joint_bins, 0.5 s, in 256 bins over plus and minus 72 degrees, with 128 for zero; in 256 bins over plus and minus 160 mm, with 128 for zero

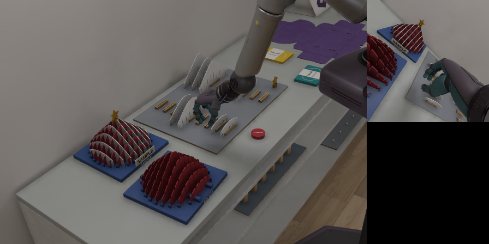R joints -66 58 -7 105 -123 29 157, 388 402 145, 15 -3 -99, 90 41 13, 17, tips 15 31 125, 24 62 126, 7 63 125, -10 40 66, -22 39 59. Torso joints 868. Base. Camera -657 1033 997, 73 -38 -57, -51 -86 -7

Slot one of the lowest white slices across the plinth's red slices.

174 141 154 136 95 158 125 45 128 128 128 128 128 128 128 128 128 128 128 128 128 128 128 127 128 128 128
